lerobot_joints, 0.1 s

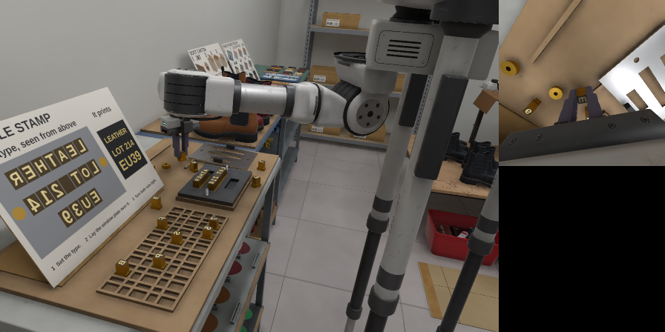R joints -30 94 98 98 87 82 -36, 739 -160 53, -1 1 -100, -51 -86 0, 17. Torso joints 677. Base. Camera 264 805 502, 23 -88 -42, -96 -28 6
{"j1.pos": -30.4, "j2.pos": 94.2, "j3.pos": 98.3, "j4.pos": 97.8, "j5.pos": 86.8, "j6.pos": 81.8, "j7.pos": -36.5, "grip.pos": 16, "t1.pos": 677.2, "forward.pos": 0.0, "left.pos": 0.0, "turn_left.pos": 0.0}

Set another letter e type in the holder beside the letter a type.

{"j1.pos": -33.2, "j2.pos": 96.5, "j3.pos": 95.4, "j4.pos": 101.8, "j5.pos": 84.4, "j6.pos": 83.5, "j7.pos": -30.5, "grip.pos": 0, "t1.pos": 677.2, "forward.pos": 0.0, "left.pos": 0.0, "turn_left.pos": 0.0}
